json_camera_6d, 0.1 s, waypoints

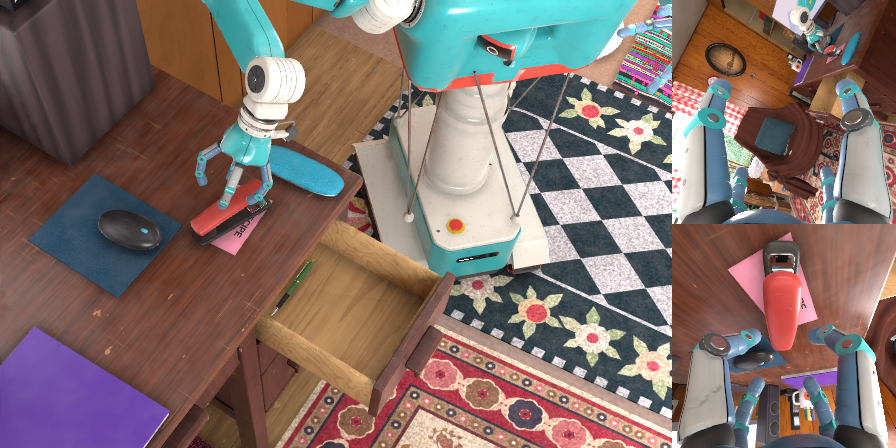R -177 -58 1311, -41 73 54, -5 58 -81, 67, tips 0 -40 123, 41 0 123, 0 41 123, -41 0 123. L 516 -277 1281, -84 48 -25, -52 -56 65, 126, tips 0 73 123, 73 0 123, 0 -73 123, -73 0 123. Camera 1332, 3 -53 -84
{"right": {"position": [-0.177, -0.058, 1.311], "rotation": [0.913, 0.357, 0.198, -0.049, 0.577, -0.815], "gripper": 0.067, "thumb": [0.000, -0.040, 0.123], "index": [0.041, 0.000, 0.123], "middle": [0.000, 0.041, 0.123], "ring": [-0.041, 0.000, 0.123]}, "left": {"position": [0.516, -0.277, 1.281], "rotation": [-0.170, -0.675, -0.718, -0.518, -0.559, 0.648], "gripper": 0.126, "thumb": [0.000, 0.073, 0.123], "index": [0.073, 0.000, 0.123], "middle": [0.000, -0.073, 0.123], "ring": [-0.073, 0.000, 0.123]}}

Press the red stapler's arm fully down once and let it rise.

{"right": {"position": [-0.169, -0.066, 1.309], "rotation": [0.883, 0.401, 0.244, -0.013, 0.540, -0.842], "gripper": 0.051, "thumb": [0.000, -0.031, 0.123], "index": [0.032, 0.000, 0.123], "middle": [0.000, 0.032, 0.123], "ring": [-0.032, 0.000, 0.123]}, "left": {"position": [0.516, -0.277, 1.280], "rotation": [-0.170, -0.675, -0.718, -0.518, -0.558, 0.648], "gripper": 0.126, "thumb": [0.000, 0.073, 0.123], "index": [0.073, 0.000, 0.123], "middle": [0.000, -0.073, 0.123], "ring": [-0.073, 0.000, 0.123]}}
